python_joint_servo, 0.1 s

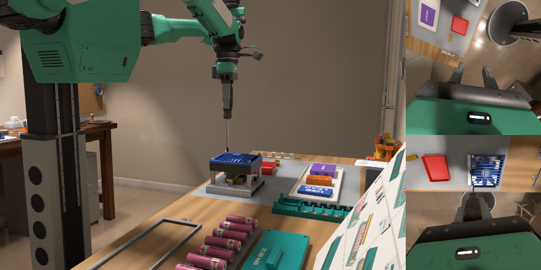R joints 99 0 -108 94 -82 73 -102, 484 119 241, -1 -2 -100, 22 -97 2, 29. L joints 99 73 -74 129 108 -107 -15, 405 337 441, 0 -1 -100, -96 -28 0, 45. Torso joints 789. Base. Camera 877 -851 309, -43 89 -15, 90 44 -1
right.servo_j([1.722, 0.002, -1.879, 1.632, -1.428, 1.279, -1.783])
right.gripper.move(0.029)
left.servo_j([1.731, 1.278, -1.292, 2.249, 1.891, -1.865, -0.265])
left.gripper.move(0.045)
torso.move(0.789)
base.move(0.000, 0.000, 0.000)

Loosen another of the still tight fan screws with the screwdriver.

right.servo_j([1.713, 0.012, -1.865, 1.645, -1.441, 1.271, -2.272])
right.gripper.move(0.000)
left.servo_j([1.733, 1.277, -1.291, 2.249, 1.893, -1.866, -0.263])
